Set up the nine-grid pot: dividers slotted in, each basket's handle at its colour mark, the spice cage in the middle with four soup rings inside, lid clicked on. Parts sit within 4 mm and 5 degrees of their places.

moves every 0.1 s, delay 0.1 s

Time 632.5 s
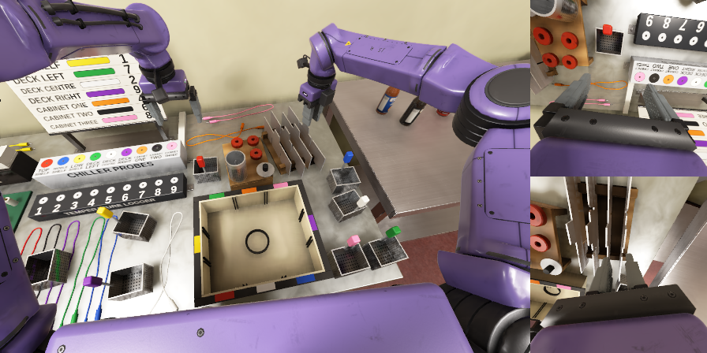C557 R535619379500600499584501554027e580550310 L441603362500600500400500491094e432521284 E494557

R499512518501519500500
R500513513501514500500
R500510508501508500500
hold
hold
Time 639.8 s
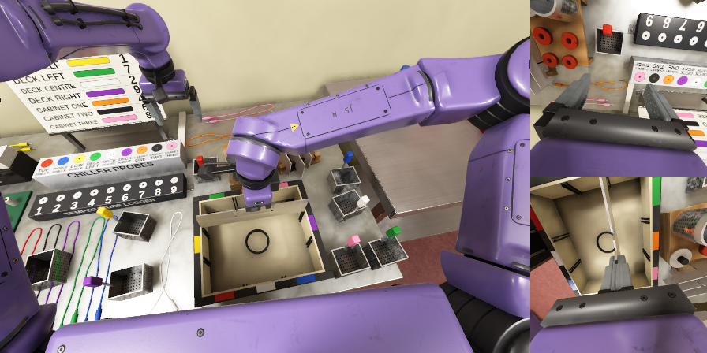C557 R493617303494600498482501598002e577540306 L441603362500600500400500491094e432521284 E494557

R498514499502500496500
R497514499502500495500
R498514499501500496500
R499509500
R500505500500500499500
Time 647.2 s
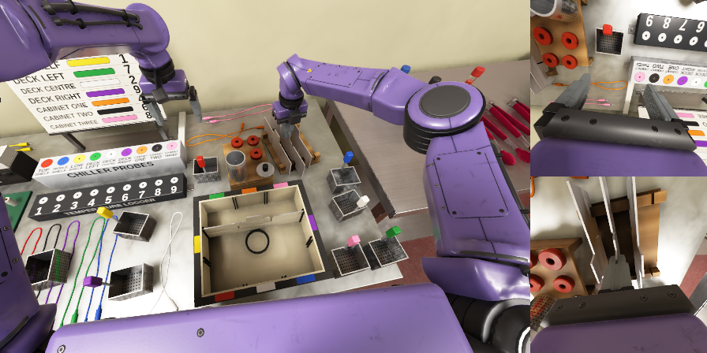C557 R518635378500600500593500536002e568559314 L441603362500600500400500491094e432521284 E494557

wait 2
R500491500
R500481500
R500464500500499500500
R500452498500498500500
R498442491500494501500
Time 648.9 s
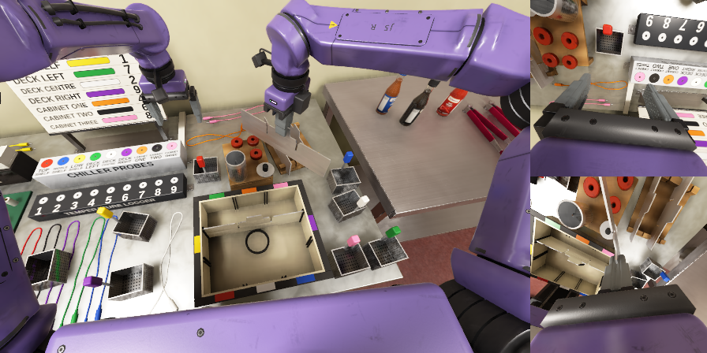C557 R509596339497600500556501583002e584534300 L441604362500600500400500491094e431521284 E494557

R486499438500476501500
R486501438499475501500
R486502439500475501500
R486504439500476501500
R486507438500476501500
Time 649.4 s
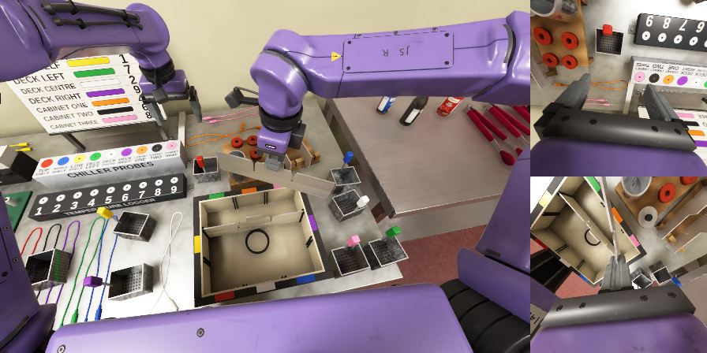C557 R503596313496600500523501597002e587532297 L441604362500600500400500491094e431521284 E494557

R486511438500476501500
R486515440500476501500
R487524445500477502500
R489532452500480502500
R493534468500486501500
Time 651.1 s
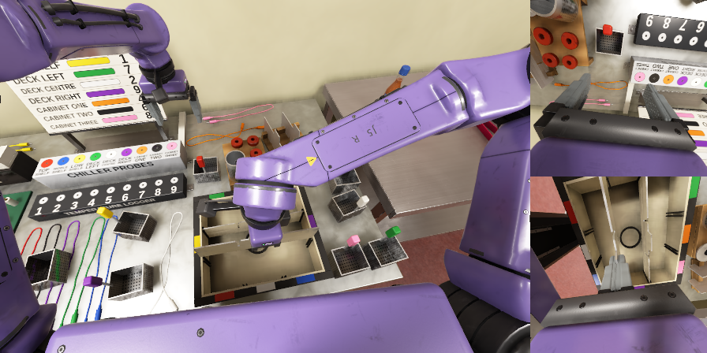C557 R496614284494600499482500598002e577535304 L441604362500600500400500491094e431521284 E494557

R502514500500500499500
R502514500
R500513499500500497500
R498514499501500495500
R497515499
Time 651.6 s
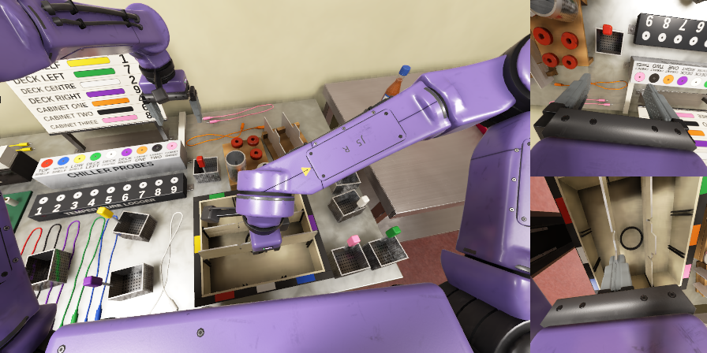C557 R496621284496600499482500598002e574537305 L441604362500600500400500491094e432521284 E494557

R498514500501500496500
R499509500
R500504500
hold
hold
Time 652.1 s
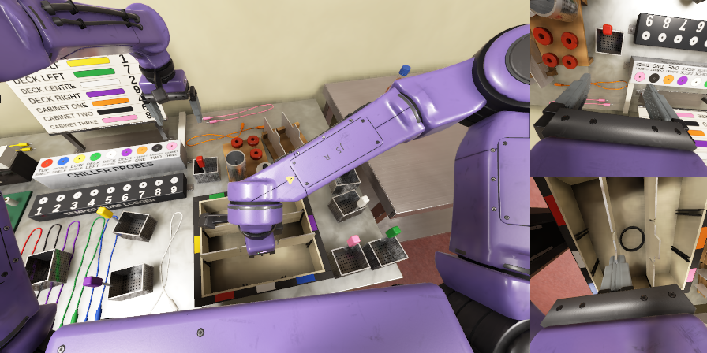C557 R495625284500600500482500598002e570537307 L441604362500600500400500491094e431521284 E494557

hold
R500505500
R500512500
R500520500
R500524500
R500523500
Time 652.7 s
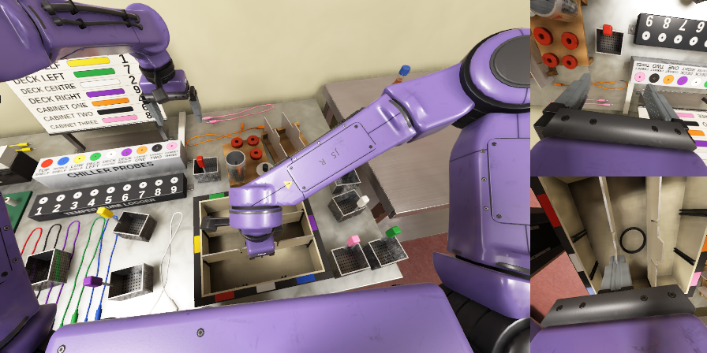C557 R495631284500600500482500598002e567540308 L441604362500600500400500491094e431521284 E494557

R500519499
R500511499
hold
hold
hold
R500500500500500500524
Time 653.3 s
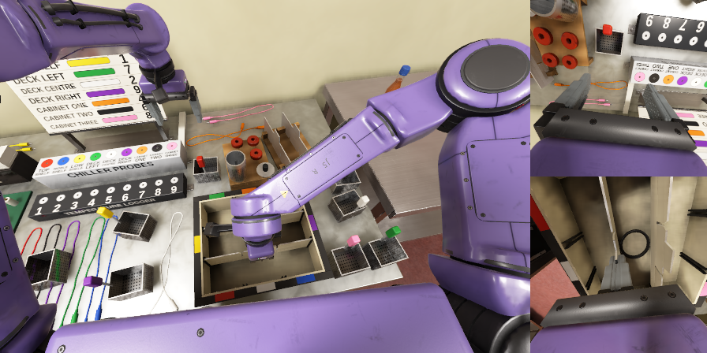C557 R495636284500600500482500598002e565542309 L441604362500600500400500491094e432521284 E494557

hold
hold
hold
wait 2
R500491500
R500482501
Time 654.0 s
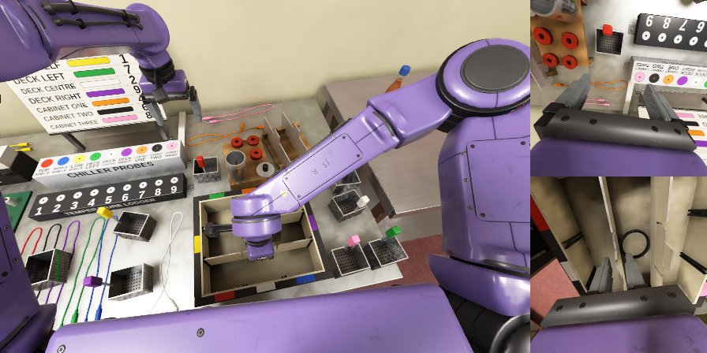C557 R495635284500600500482500598026e566542309 L441604362500600500400500491094e432521284 E494557

R501473504500502500500e512485492
R503471510500505500500
R508476524500511500500
R513484540500517500500
R517492553500522500500
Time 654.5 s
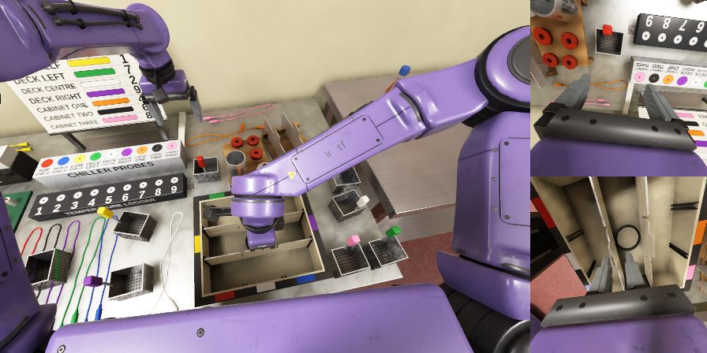C557 R498625291500600500493500600026e574537306 L441604362500600500400500491094e432521284 E494557

R519496559500524500500
R519497560500524500500
R519497560500524499500
R519498560500524499500
R519499561501525499500
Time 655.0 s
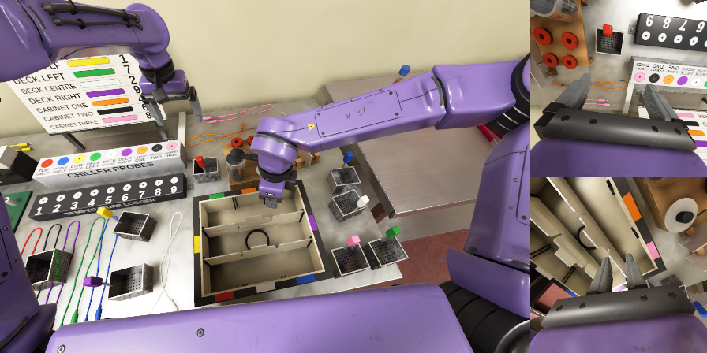C557 R506623317500600499528501596026e584540304 L441604362500600500400500491094e431521284 E494557

R519499561501525500500
R519499561501524500500
R519499560500524500500
R519498560501524500500
R518498560501524500500
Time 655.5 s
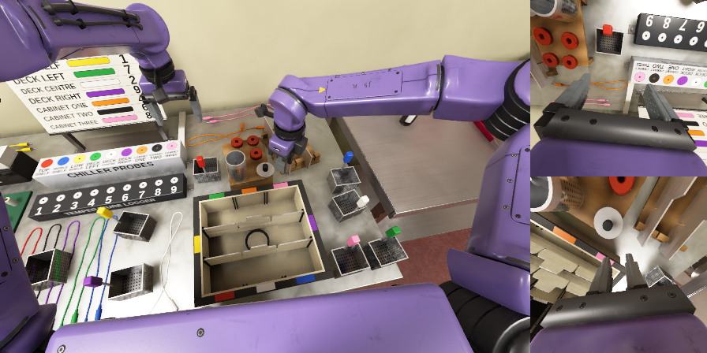C557 R514623343499600499561501579026e585543305 L441604362500600500400500491094e431521284 E494557

R518499560501524499500
R518499560500524499500
R518499560501524500500
R518498560501524500500
R517499556501522500500
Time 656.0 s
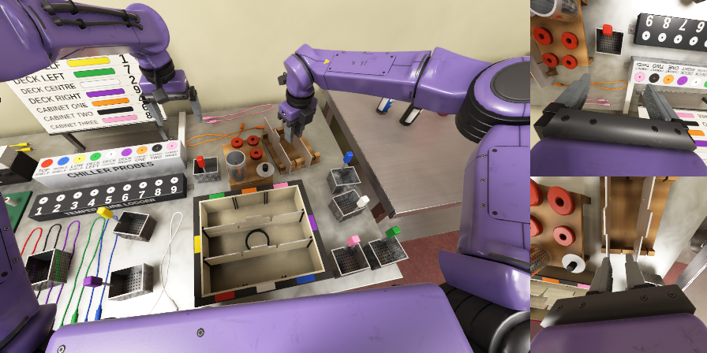C557 R523622369500600499585501552026e578548309 L441604362500600500400500491094e432521284 E494557

R513502544501517500500
R508505529501511500500
R503505514501506500500
hold
hold
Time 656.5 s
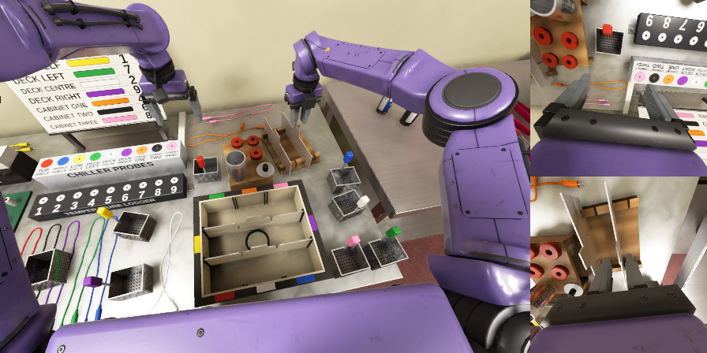C557 R527623381499600500593501536026e572553312 L441604362500600500400500491094e432521284 E494557

hold
hold
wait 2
R500504500
R499510500
R499521500
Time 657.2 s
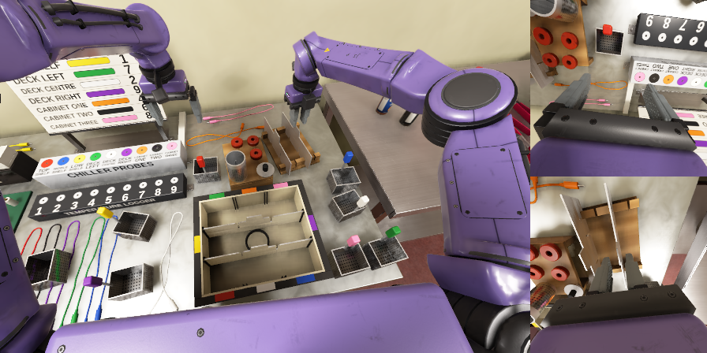C557 R526625381500600500593500536026e572553312 L441604362500600500400500491094e431521284 E494557

R499528501
R500527501
R500521500
hold
R500505499
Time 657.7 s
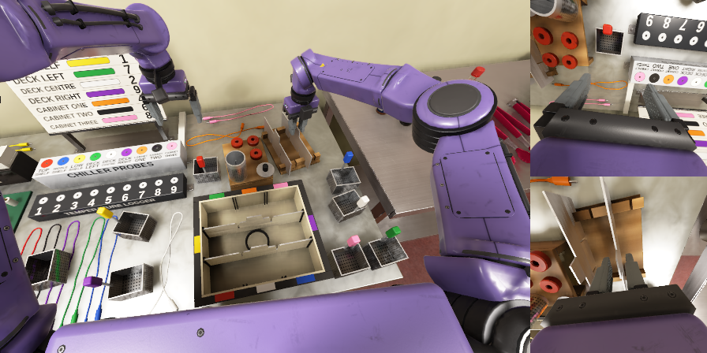C557 R526634381500600500593500536026e571558313 L441604362500600500400500491094e431521284 E494557

hold
hold
R500499500500500499474
hold
R500499500
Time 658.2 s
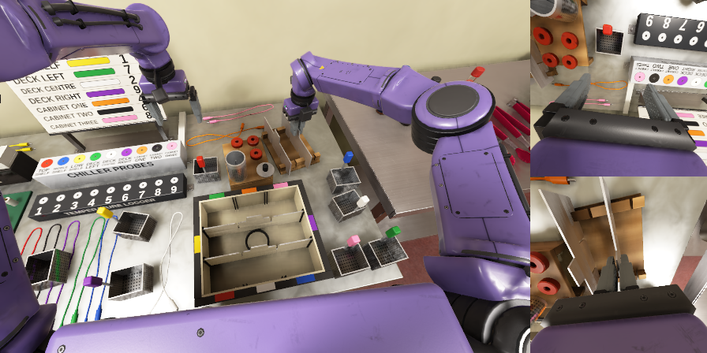C557 R526635381500600500593500536002e571558314 L441604362500600500400500491094e431521284 E494557

hold
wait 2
R500492500
R500482500
R500467499
R499456496
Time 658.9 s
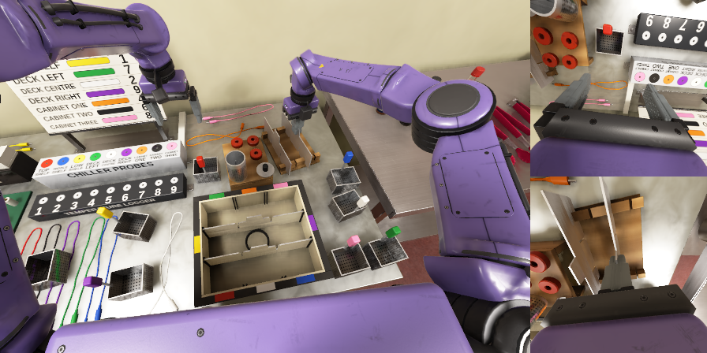C557 R526631382500600500593500536002e571556313 L441604362500600500400500491094e431521283 E494557

R494449487500501501500
R488450475501502501500
R481457460501503500500
R477465451501504500500
R474473444
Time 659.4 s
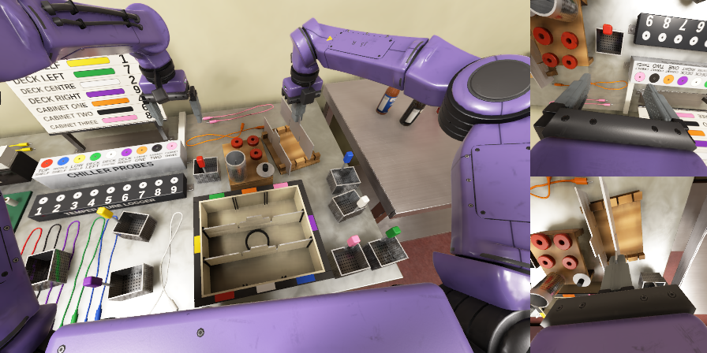C557 R522612372500600502594500534002e577543308 L441604362500600500400500491094e431521284 E494557

R473478442500503500500
R473482441500503500500e508478486
R472483441500503500500
R472483441501503500500
R472483440501503501500
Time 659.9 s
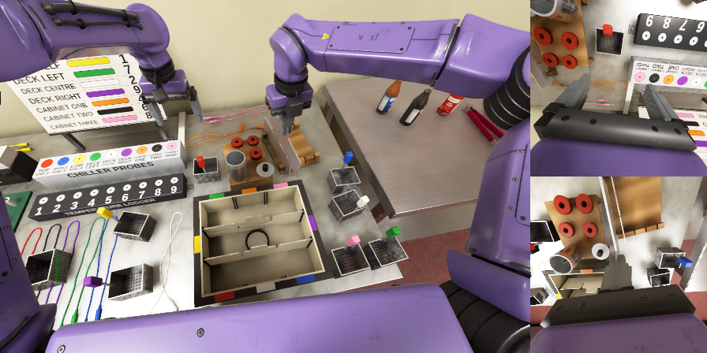C557 R510603348500600503595499530002e580534302 L441604362500600500400500491094e431521284 E494557

R472484440501503501500
R472485440500503501500
R471487440500503500500
R471489440500503500500
R471493440501503500500
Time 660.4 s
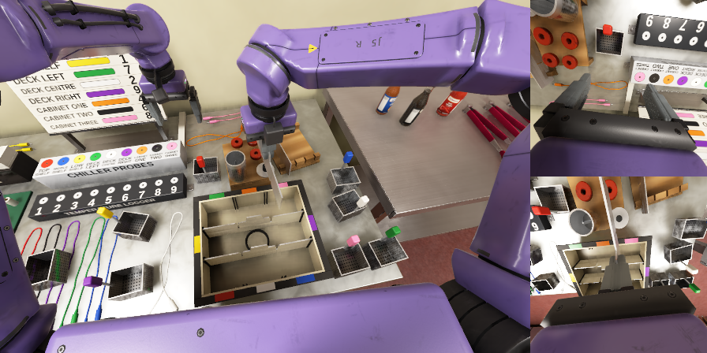C557 R498596322499600505597499525002e577528298 L441604362500600500400500491094e431521284 E494557

R471498440501503501500
R472507440500503501500
R474516443500503501500
R478530453500503500500
R483541465500503500500
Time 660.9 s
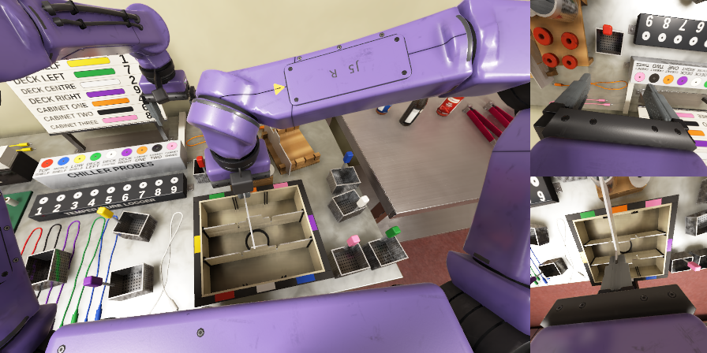C557 R486598298499600506598500521002e567525299 L441604362500600500400500491094e431521284 E494557

R490541480500502501500
R496533491
R499518497
hold
R500501499
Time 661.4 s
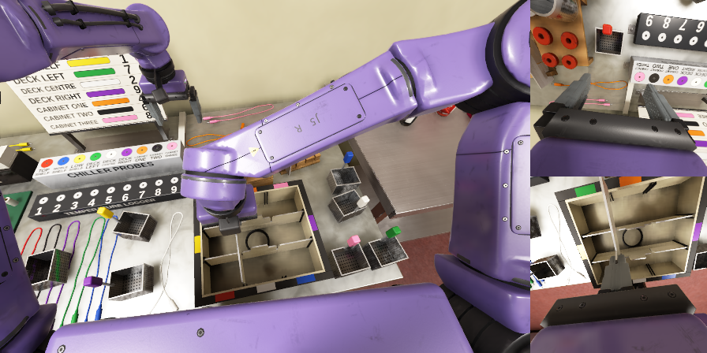C557 R483612290498600507598500519002e561529302 L441604362500600500400500491094e431521283 E494557

hold
hold
hold
hold
R500504500
R499509500
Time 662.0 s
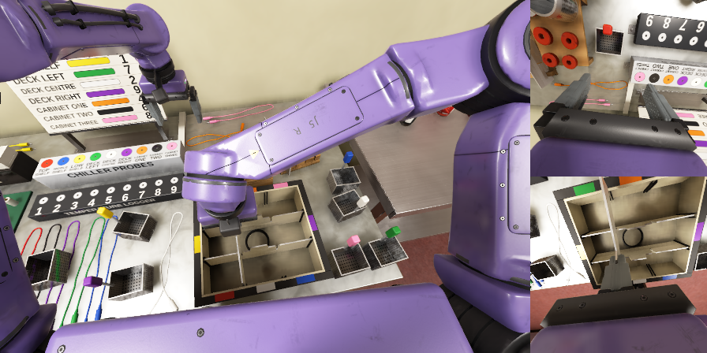C557 R483612290498600507598500519002e561529302 L441604362500600500400500491094e431521284 E494557

R499514499
R500515499e493502501
R501515498e494503501
R501514498499500500500
R500513500497500499500
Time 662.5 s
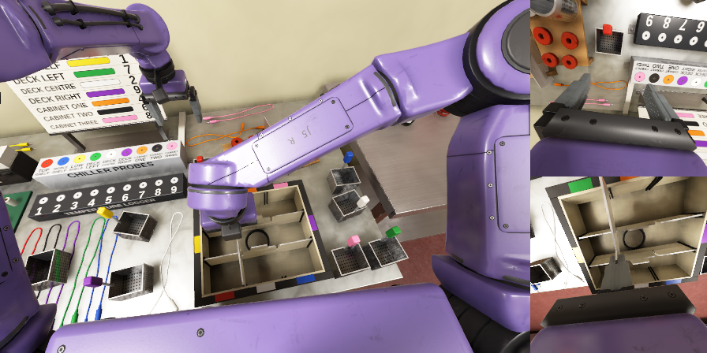C557 R482618290499600506598500519002e559530303 L441604362500600500400500491094e432521284 E494557

R500514503495500499500
R500514503494500498500
R499514503495500499500
R500509501
hold
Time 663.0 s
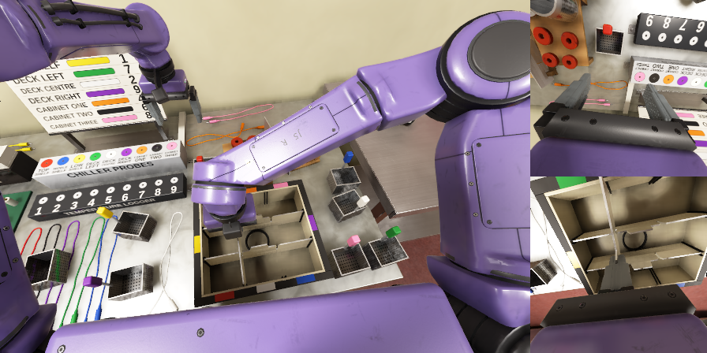C557 R482625291500600499598500519002e557535306 L441603362500600500400500491094e432521284 E494557

R500500500
hold
hold
hold
hold
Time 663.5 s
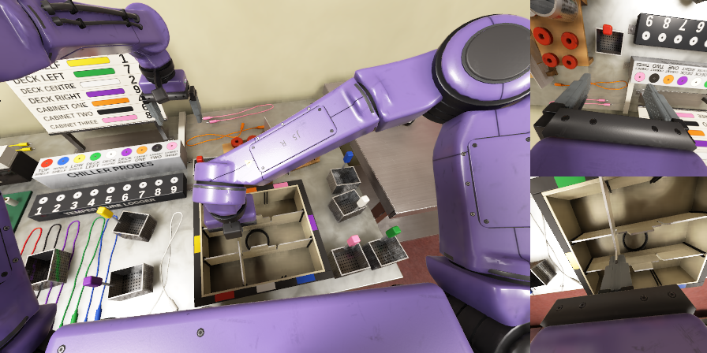C557 R482625291500600500598500519002e557535306 L441603362500600500400500491094e432521284 E494557

hold
hold
hold
hold
hold
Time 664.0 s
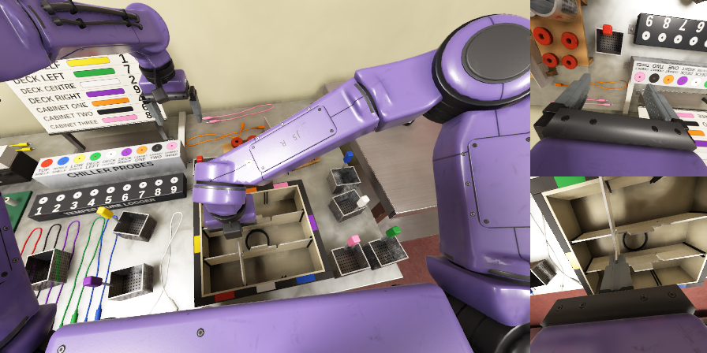C557 R482625291500600500598500519002e557535306 L441603362500600500400500491094e432521284 E494557

hold
R500506500
R500512500
R500520500
R500523500
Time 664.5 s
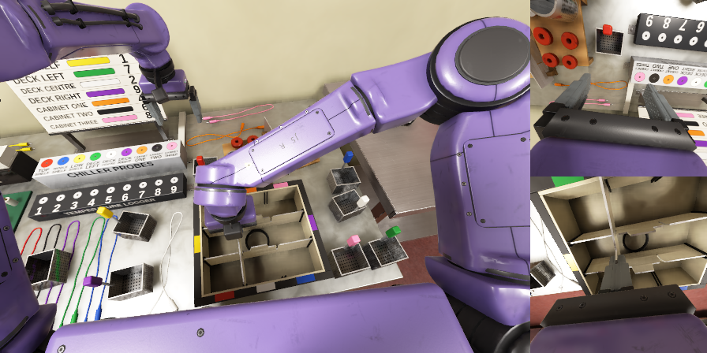C557 R482628291500600500598500519002e556537307 L441603362500600500400500491094e432521284 E494557

R500523500
R500519499
R500512499
hold
hold
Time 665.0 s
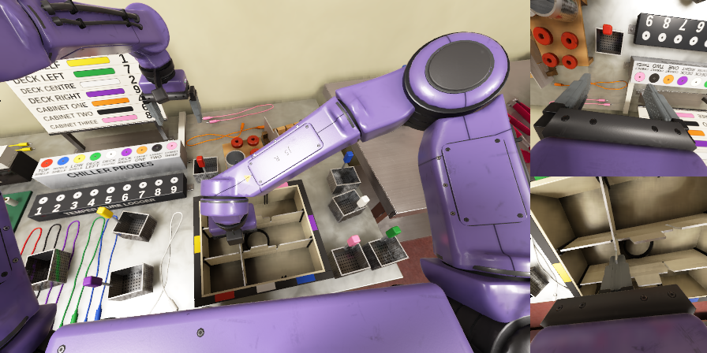C557 R482636291500600500598500519002e554540308 L441603362500600500400500491094e431521284 E494557

hold
hold
hold
R500501500500500500524
hold
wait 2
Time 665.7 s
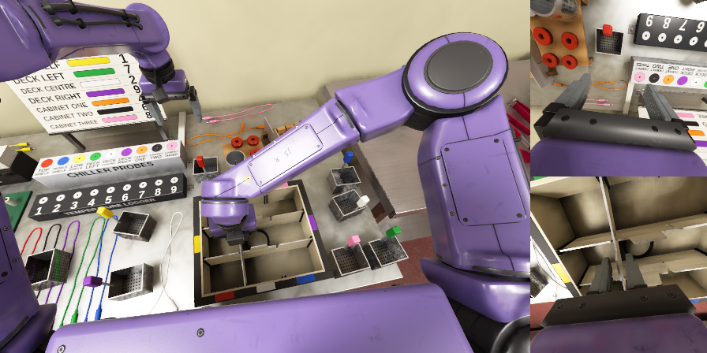C557 R482636291500600500598500519026e554540309 L441603362500600500400500491094e432521284 E494557

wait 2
R500492500
R501484500
R501474502
R502470506
R506474519500499500500
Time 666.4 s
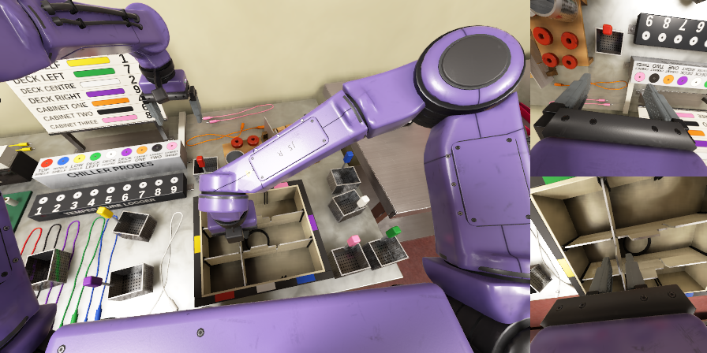C557 R482629292500600500598500519026e556537307 L441603362500600500400500491094e432521284 E494557

R511482534500498500500
R515490548499497500500
R518493556500496500500
R519495560500496500500
R520496560500496500500
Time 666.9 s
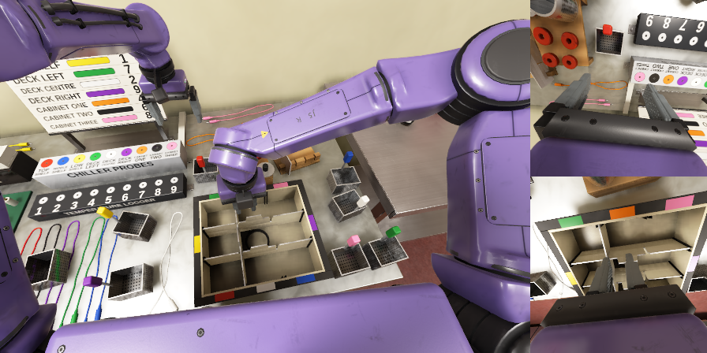C557 R489623311500600500597500523026e566537307 L441603362500600500400500491094e431521283 E494557

R520497560500496500500e512503500
R520497561501496499500e508504501
R519497561501496499500e504505502
R519497561501496500500e502508504
R520498561500497500500
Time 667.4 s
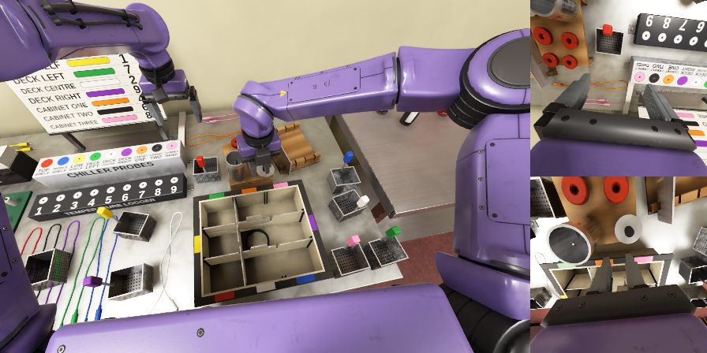C557 R497622338500600499596500529026e570540308 L441603362500600500400500491094e431521284 E494557

R520498561501496500500
R520498560501496500500
R519498560501496500500
R518499557501497500500
R516501553501497500500
